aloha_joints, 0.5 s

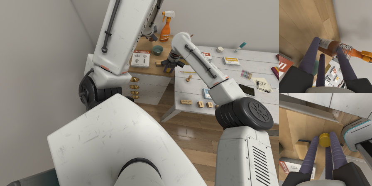R joints 82 -17 95 62 -70 -107 -83, 536 297 16, 7 7 -99, 27 -96 -5, 37. L joints 141 4 -37 113 -53 23 144, 614 597 88, 59 37 -72, 60 39 70, 50. Torso joints 651. Camera 93 53 568, 26 35 -90, 80 -60 0
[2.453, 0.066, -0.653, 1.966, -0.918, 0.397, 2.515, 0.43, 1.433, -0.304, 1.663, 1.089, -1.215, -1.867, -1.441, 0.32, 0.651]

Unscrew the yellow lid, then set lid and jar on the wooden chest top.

[2.256, 0.019, -0.667, 1.861, -0.606, 0.319, 2.555, 0.30, 1.435, -0.305, 1.662, 1.091, -1.214, -1.867, -1.436, 0.44, 0.651]
